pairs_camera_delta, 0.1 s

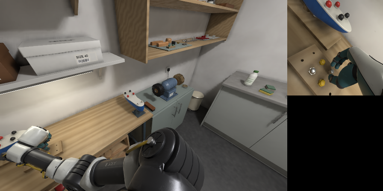R -581 308 600, -1 80 60, -84 -33 43, 21, tips 15 29 124, 23 65 125, 7 66 125, -10 40 66, -21 39 59. Base. Camera 1535, 1 -80 -59

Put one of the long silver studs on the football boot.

position x=+0 y=+10 z=+8 rotation rx=+0.2 ry=+0.2 rz=+0.1 grip=+1 thumb thumb_x=-1 thumb_y=+0 thumb_z=+0 ring ring_x=+0 ring_y=+0 ring_z=+0 little little_x=+0 little_y=+0 little_z=+0 | base forward=+0 left=+0 turn_left=+0.0
